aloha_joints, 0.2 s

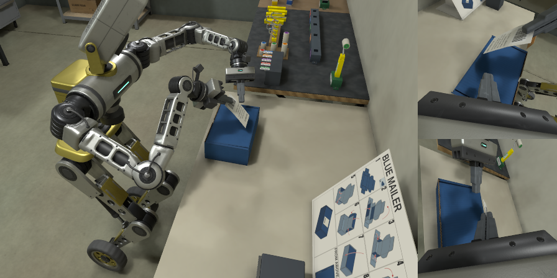R joints 65 8 -52 112 -140 83 -31, 460 104 984, 57 61 -55, 67 5 74, 0. L joints 83 70 -77 103 -61 58 -43, 481 214 924, 30 -69 -66, -93 -37 -3, 0. Torso joints 281. Base. Camera 720 -819 1658, -25 70 -66, 94 33 -1
[1.454, 1.223, -1.338, 1.804, -1.069, 1.009, -0.743, 0.00, 1.132, 0.143, -0.902, 1.960, -2.435, 1.447, -0.534, 0.00, 0.281, 0.000, 0.000, 0.000]

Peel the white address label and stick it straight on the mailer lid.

[1.454, 1.224, -1.338, 1.805, -1.069, 1.009, -0.744, 0.00, 1.092, 0.151, -0.935, 1.961, -2.471, 1.404, -0.537, 0.00, 0.281, 0.000, 0.000, 0.000]
